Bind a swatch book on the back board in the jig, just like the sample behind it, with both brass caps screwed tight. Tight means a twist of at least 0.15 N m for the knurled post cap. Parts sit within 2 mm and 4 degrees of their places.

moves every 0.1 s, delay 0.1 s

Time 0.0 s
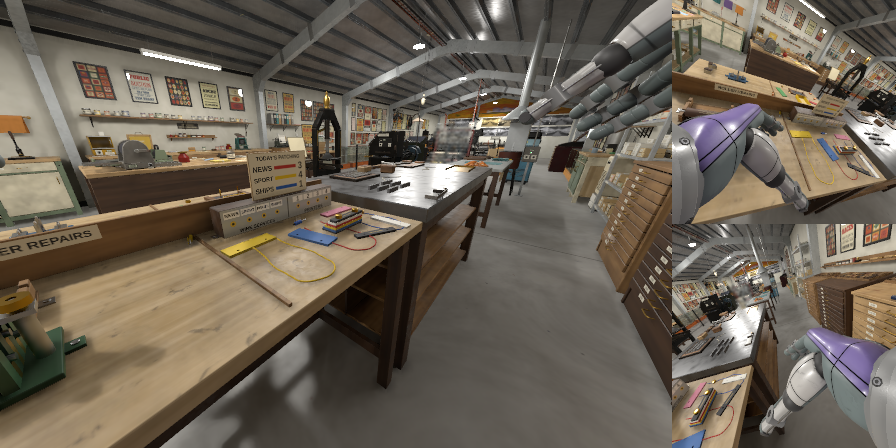C521 R560495316467565569589497546096t515488623i521606624m504606625r487607622e615501249 L442504284557555561576494435096t515512623i521394624m504394625r487393622e382525213 E478521

hold
R500498500 L500498500
R500493499e500492496 L500493499e501497505
R500487498e500485493 L501487499e502493507
R501481499e500480492 L500481499e503488508
R501477500e499476491 L500477499e503485509
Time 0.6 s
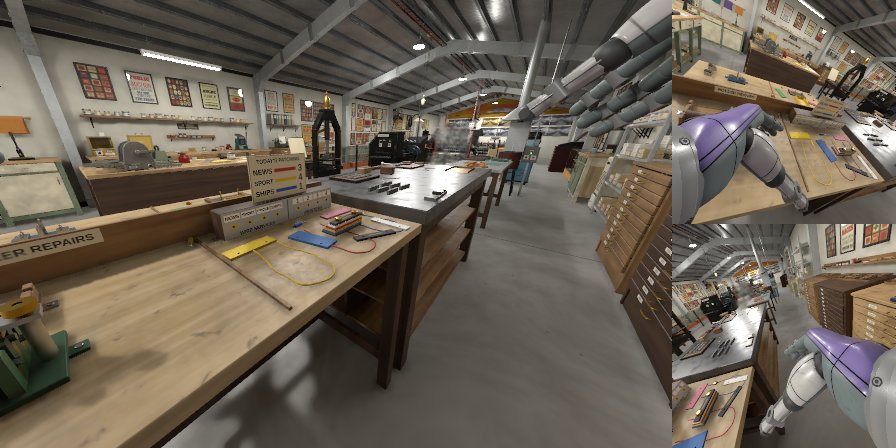C521 R559494316467564569589497546096t515488623i521606624m504606625r487607622e614501248 L442503284557555561576494435096t515512623i521394624m504394625r487393622e382527215 E478521

R500477500501500500500e499476492 L500478500e503483506
R499481500e500478494 L500480500e502484503
R500481500e499478495 L500480500501500500500e502484503
R500481500e500479495 L501481500e502484501
R500481500e500479495 L501481500e502483501
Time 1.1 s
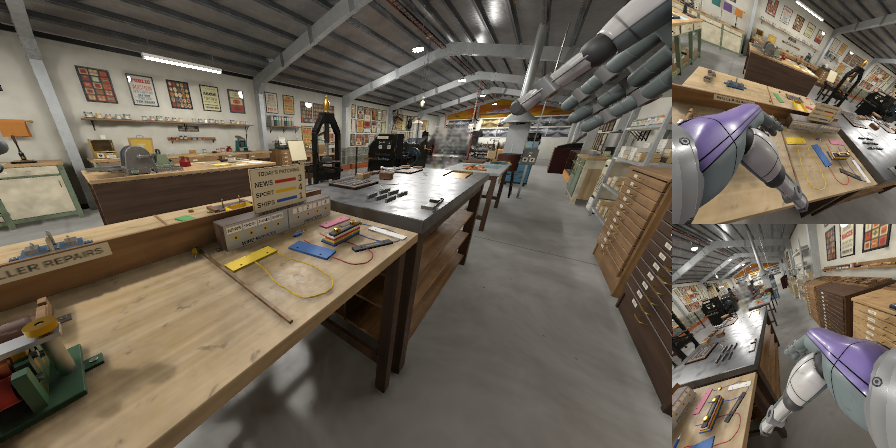C521 R558492319467564569589496546096t515488623i521606624m504606625r487607622e613498246 L441502286557555561576495435096t515512623i521394624m504394625r487393622e382528221 E478521

R500480500e499478495 L500480500e502482502
R500480500e499478496 L499481500e502483502
R500480500e500478496 L499481500e502483501
R500479500e499477495 L500479501e502481502
R500480500e499477495 L501479500e503481502
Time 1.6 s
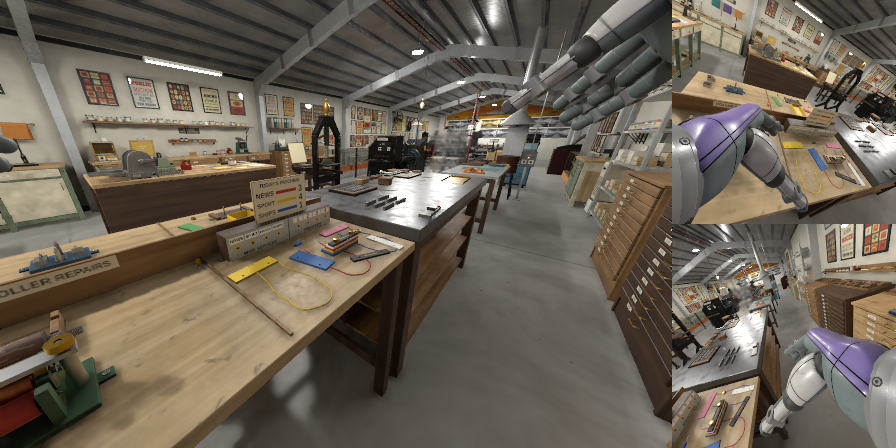C521 R558492321467564569589496546096t515488623i521606624m504606625r487607622e611497246 L440502288557555561576495435096t515512623i521394624m504394625r487393622e383530224 E478521

R500481500e500478496 L500480500e502482501
R500479500e499477495 L500479500e502481501
R500480500e499477495 L500480500e502482501
R500482500e500478496 L500483501e502484501
R500485501e501477496 L499485501e502486499
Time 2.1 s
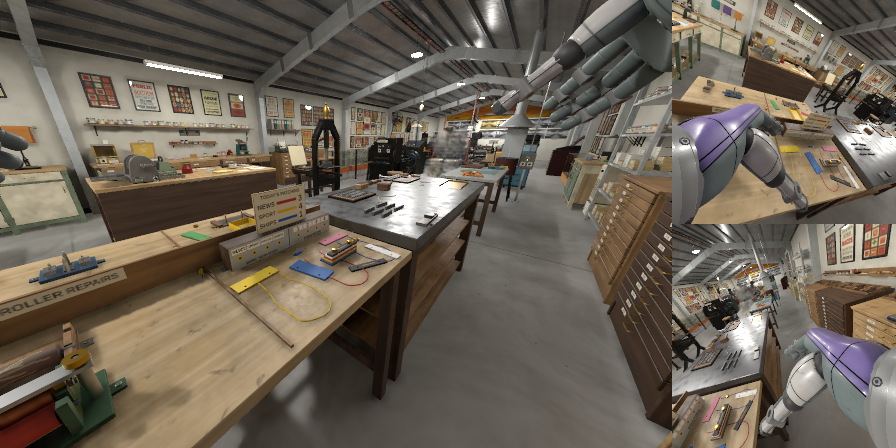C521 R557492323467564569589496546096t515488623i521606624m504606625r487607622e610495246 L439501291557555561576495435096t515512623i521394624m504394625r487393622e383531227 E478521

R499492502499500500500e501482497 L499492501499500500500e501491499
L499498502e501496500
R500500501 L500501501e501500502
Le501501503
hold
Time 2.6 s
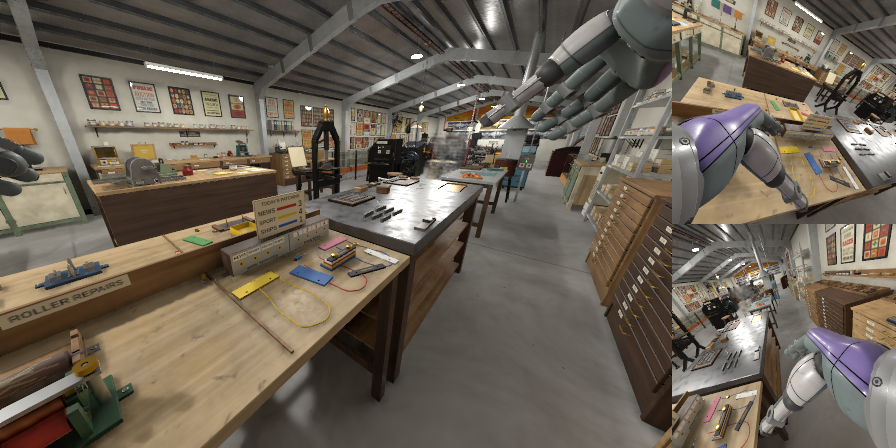C521 R556495325467565569589497546096t515488623i521606624m504606625r487607622e609494246 L438504293557555561576494435096t515512623i521394624m504394625r487393622e383533228 E478521

hold
E502502
E519518
E546544
E572568
E580576
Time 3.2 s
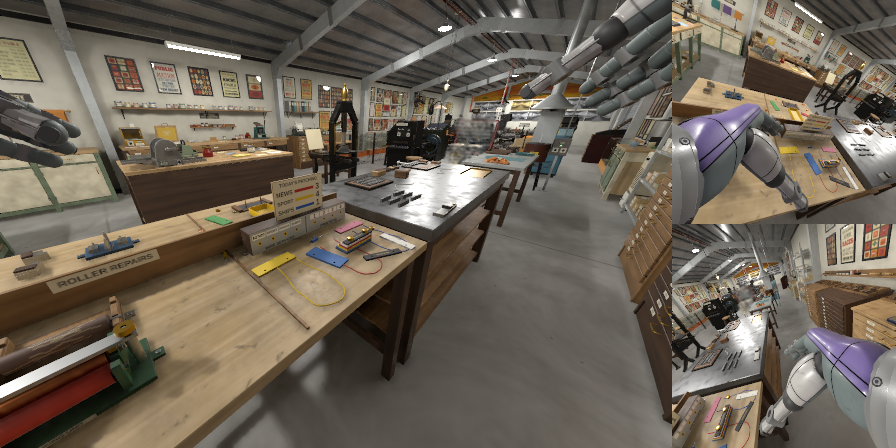C527 R566492319475564572593497536096t515488623i521606624m504606625r487607622e611492234 L446502300563555554568494427096t515512623i521394624m504394625r487393622e384530242 E485527

E564561
hold
hold
hold
hold
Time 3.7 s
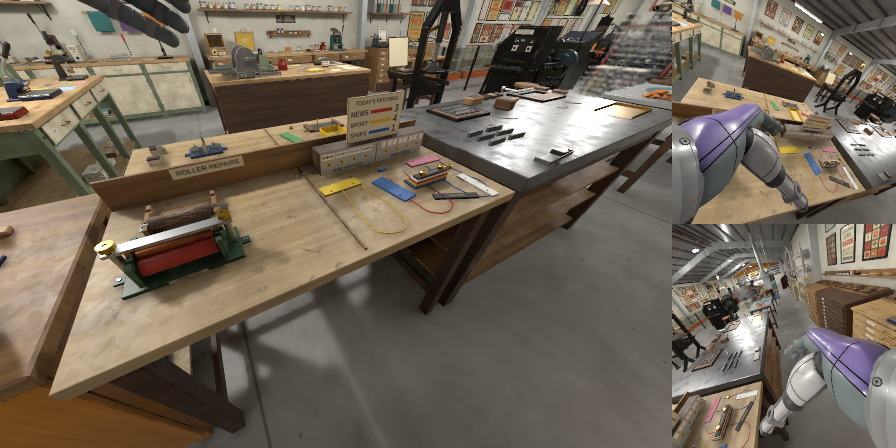C542 R588486300494564576599497510096t515488623i521606624m504606625r487607622e609486206 L467496313575555536546494412096t515512623i521394624m504394625r487393622e392525274 E500542

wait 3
B500499500
B502497502
R500500500 B504494504
B506491506
B507488508
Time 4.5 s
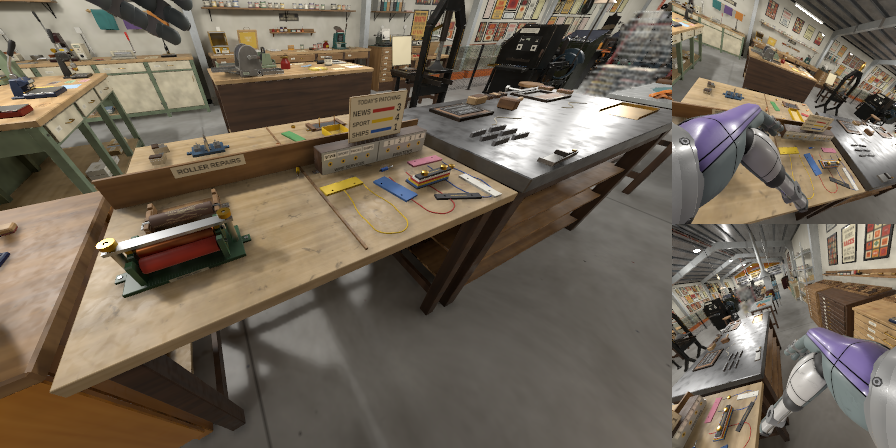C542 R588486299495564576599497510096t515488623i521606624m504606625r487607622e608486205 L467496313575555536546494411096t515512623i521394624m504394625r487393622e392524274 E500542

B509485510
B511482512
B513479514
B515477515
B517474517
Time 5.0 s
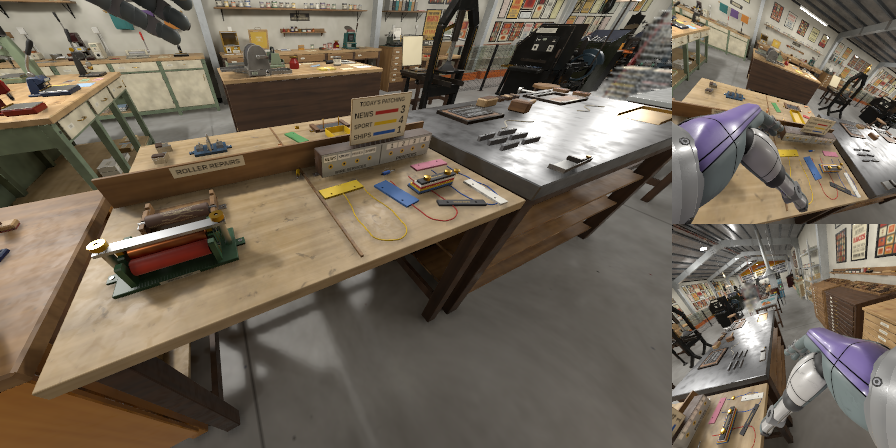C542 R588486299495564576599497510096t515488623i521606624m504606625r487607622e607486205 L467496313575555536546494411096t515512623i521394624m504394625r487393622e391524274 E500542

B518472518
B518470519
B520468521
B521467523
B522466523
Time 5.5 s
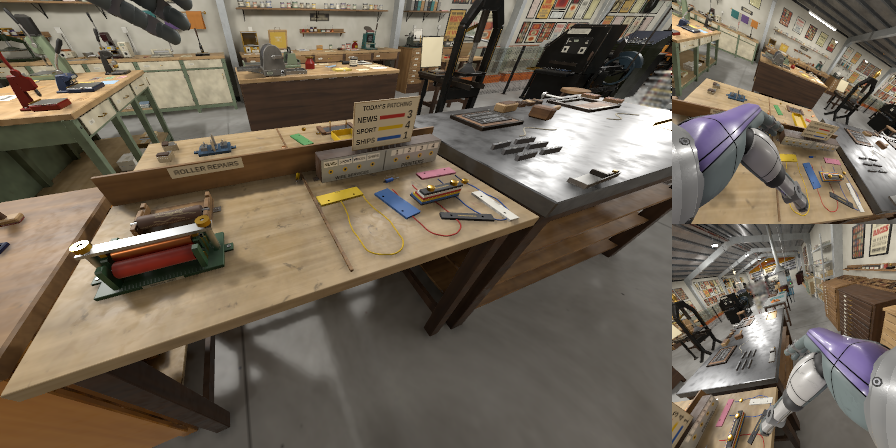C542 R588486299495564576599497510096t515488623i521606624m504606625r487607622e607486204 L467496313575555536546494411096t515512623i521394624m504394625r487393622e391525274 E500542

B522465523
B523464524
L500500500 B524463525
B525462525
B525462525
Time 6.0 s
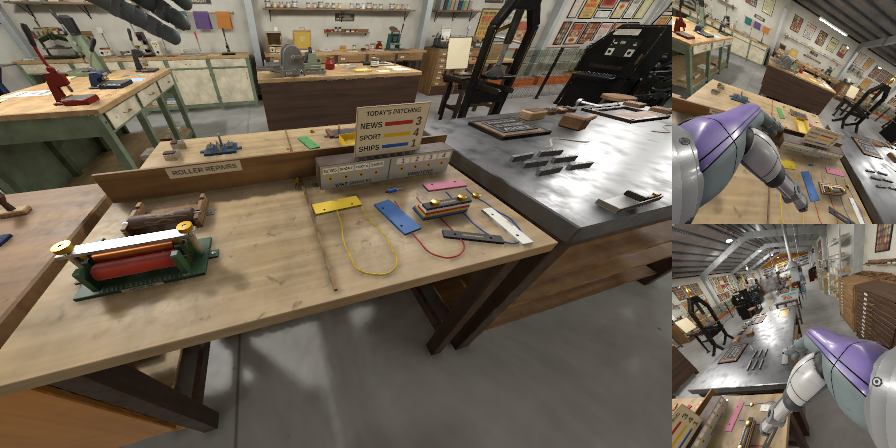C542 R588486299495564576599497510096t515488623i521606624m504606625r487607622e606486204 L467496313575555536546494411096t515512623i521394624m504394625r487393622e391525274 E500542

B524461526
B524461526
B523463524
B524464524
B523465524
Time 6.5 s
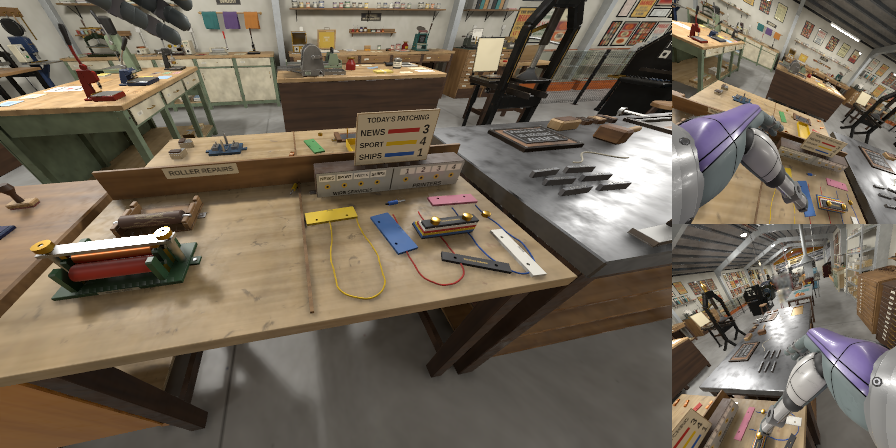C542 R588486299495564576599497510096t515488623i521606624m504606625r487607622e606486204 L467496313575555536546494411096t515512623i521394624m504394625r487393622e391525274 E500542

B522466523
B520467521
B520468521
B519471520
B517473518
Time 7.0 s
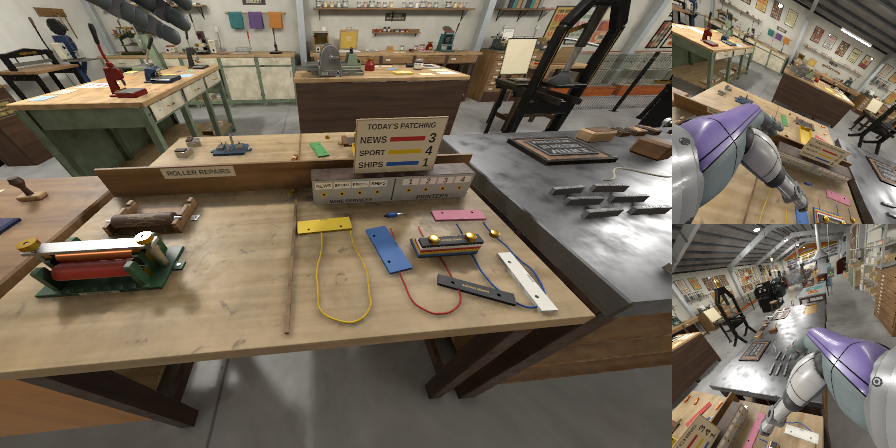C542 R588486299495564576599497510096t515488623i521606624m504606625r487607622e607486204 L467496313575555536546494411096t515512623i521394624m504394625r487393622e391525274 E500542

B515476516
B514477515
B513480513
B511483511
B508486509
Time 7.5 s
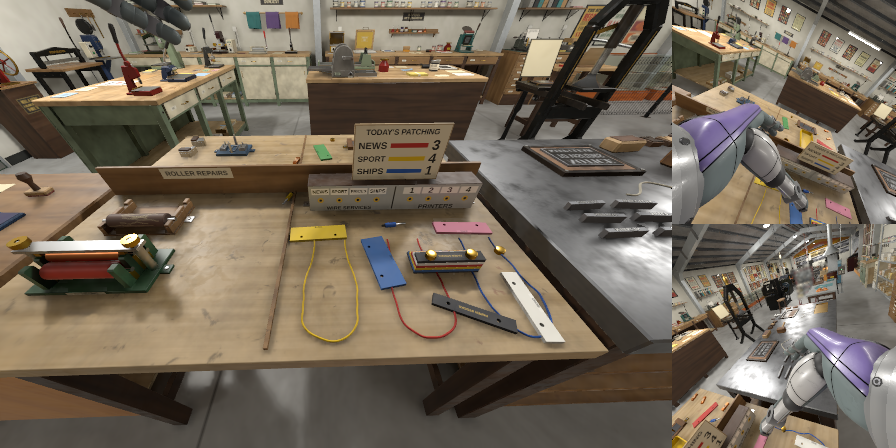C542 R588486299495564576599497510096t515488623i521606624m504606625r487607622e607486205 L467496313575555536546494411096t515512623i521394624m504394625r487393622e391525274 E500542

B506489507
B505492505
B503495503
hold
hold
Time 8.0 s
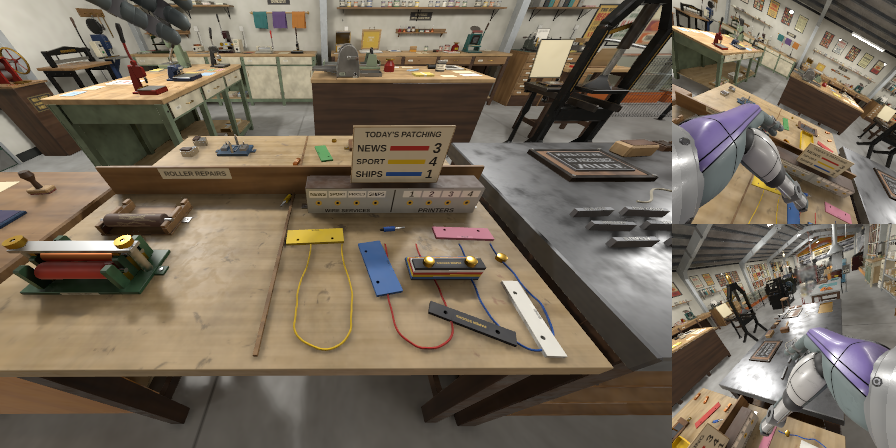C542 R588486299495565576599497510096t515488623i521606624m504606625r487607622e608486206 L467496313575555536546494411096t515512623i521394624m504394625r487393622e392524274 E500542

hold
Rm500499500
Ri498500500m500485500r500492501
Ri496500500m500453485r500462496
Ri495500500m501445465r502438471
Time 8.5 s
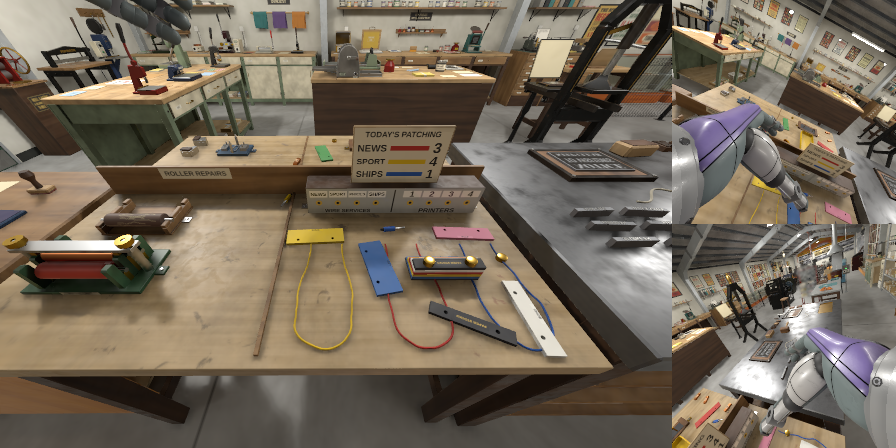C542 R588486299495564576599497510096t515488623i520606624m504596625r487601622e608486206 L467496313575555536546494411096t515512623i521394624m504394625r487393622e392524274 E500542

Rm502460454r502448450
Ri498500500m502484465r503474455
Rr501496474
hold
Rr500501496
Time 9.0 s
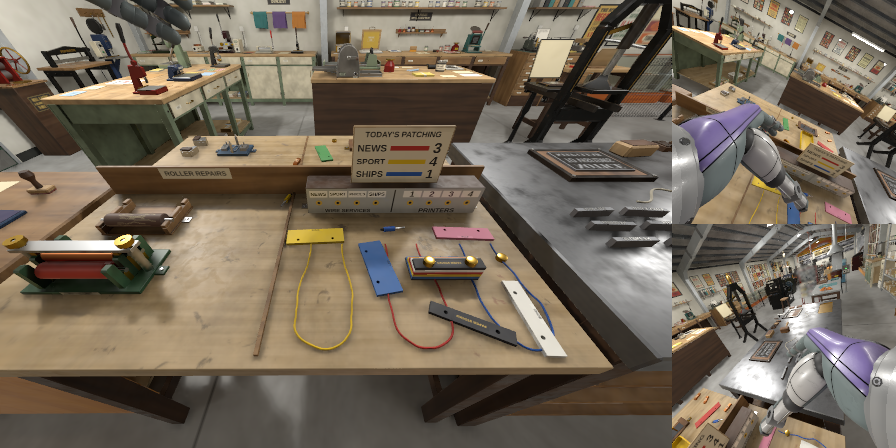C542 R588486299495564576599497510072t515488623i515605624m506544575r490540569e608486206 L467496313575555536546494411096t515512623i521394624m504394625r487393622e392525274 E500542

Rr500500498 Lm500501500
Li498500500m500515500r500508501
Li496500500m500547485r500538496
Li495500500m501554465r502563471
Lm502540454r502552451
Li498500500m502517465r503526455
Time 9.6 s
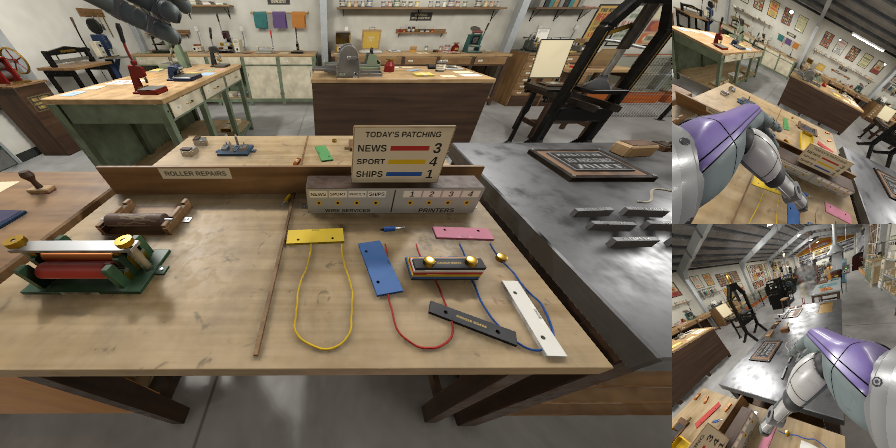C542 R588486299495564576599497510072t515488623i515606624m506544575r490540566e608486206 L467496313575555536546494411080t515512623i517394624m504440609r487435615e392525274 E500542

Lr501504474
hold
Lm500500499r500499495
R498505502499498499500 L501505503500501501500t500495501i500505501
R494514506497494497500 L503514507499501503500t500489501i500511501r500500499
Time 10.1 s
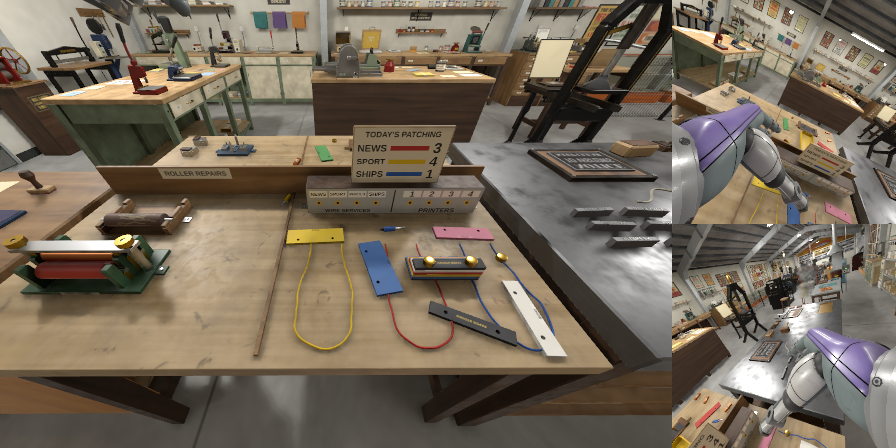C542 R588486299495564576599497510072t515488623i515606624m506544575r490540566e608486206 L467496313575555536546494411072t515512623i515395624m506457575r490460567e392524274 E500542

R490525512495489495500 L505526513497502505500t500488501i500512501
R487535517493483492500 L508535518496504508500t500489499i500512495
R485539519492478489500 L509540521495505510500t500490493i500507496
R485539518493476487500 L509542522495506512500t500494494i500506492
R484538517494476486500 L510543521495507513500t500496494
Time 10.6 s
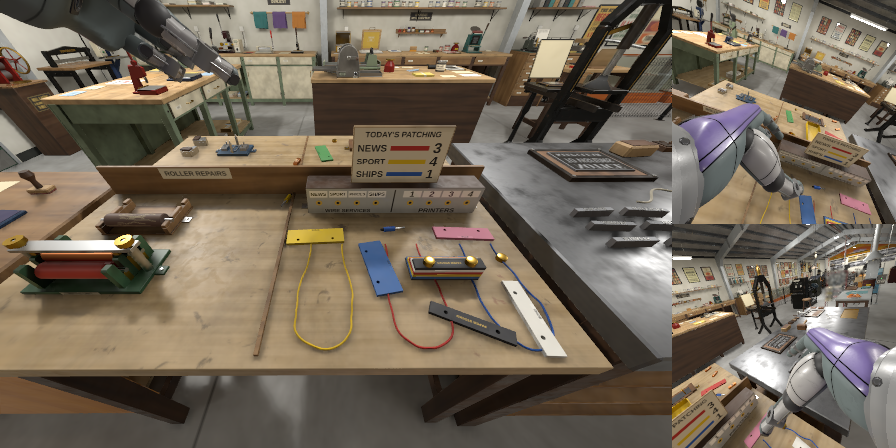C542 R582501306485573567593487535072t515488623i515606624m506544575r490540566e614492211 L470511321570566528542494409045t515495623i516413622m506457575r490460566e393531275 E500542

R484537517495475485500 L510543522495507514500t500498499i500502500
R486535516497475485500 L510542522496507515500t499499498i499500499
R486535515499475484500 L511543522496507516500t497499498
R486534515501476484500 L511544521496507516500t500500498i500500498
R486533515502476485500e510541514 L510543521497507516500e515506511
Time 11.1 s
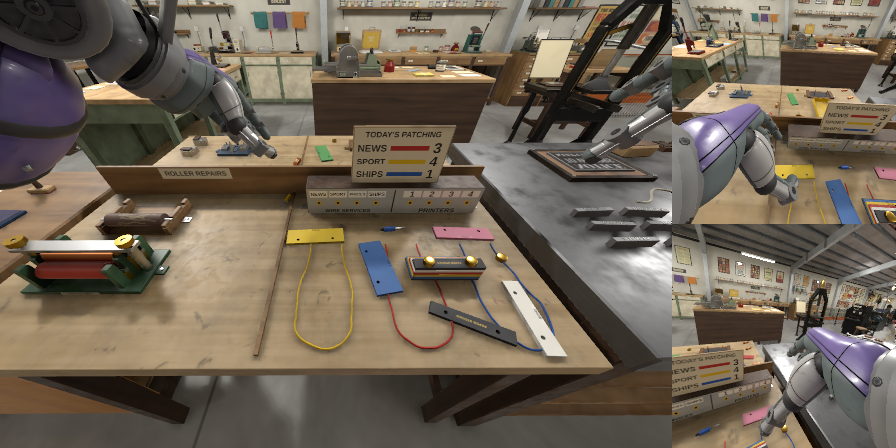C542 R574522314480583552559468574072t515488623i515606624m506544575r490540566e622509220 L475536332552585512530496405039t514491616i515416617m506457575r490460566e399538281 E500542

R485534515504475485500e505527504 L511544522497507516500
R485534515506476486500 L511542521498507516500
R485537515507475486500 L511543520498507516500
R484539515509475487500 L511543521499507515500
R484541516510476489500 L511545521500506513500
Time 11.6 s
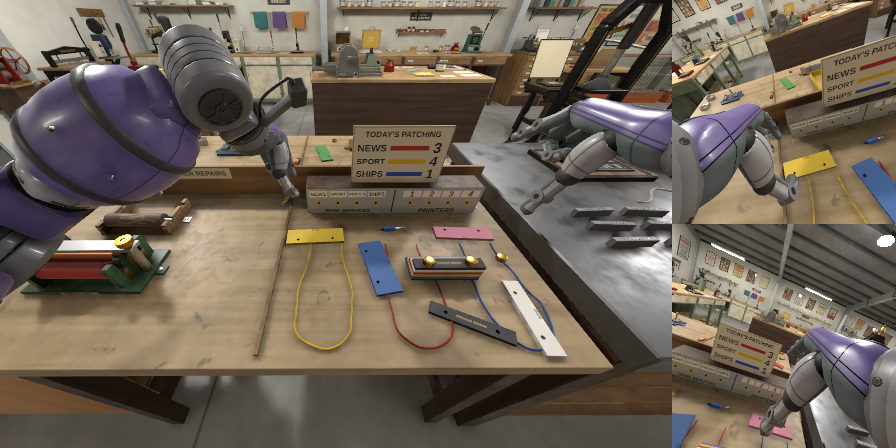C542 R565541323481584550508451587072t515488623i515606624m506544575r490540566e625520223 L480560344524597502518497402039t515491616i515416616m506457575r490460566e409543288 E500542

R485541516510478490500 L510545520500505512500e518510508
R487537514508482492500 L508545516500505511500
R490528510506488496500 L506543512501504509500
R493518506504494498500 L504539507501503506500
R497507503 L502530503
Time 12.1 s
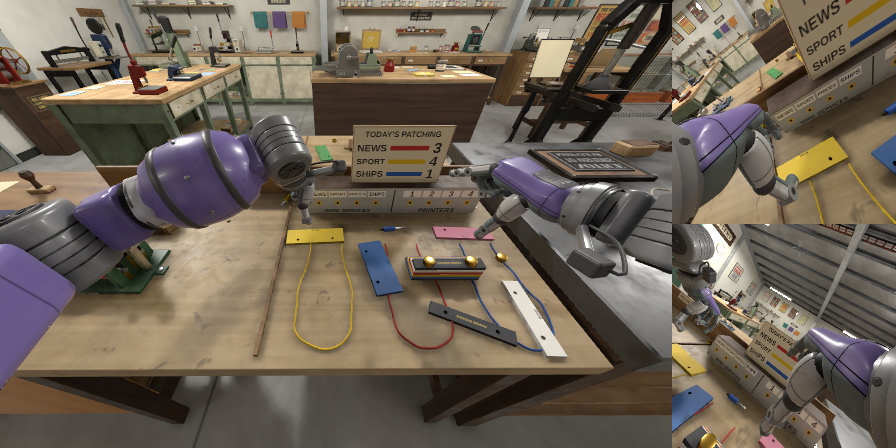C542 R557561330475579556469439573072t515488623i515606624m506544575r490540566e625531229 L484585353502600499508499400039t515491616i515416616m506457575r490460566e419549292 E500542

R500500501500500500500 L500517500
L499508499
L500502500
hold
hold
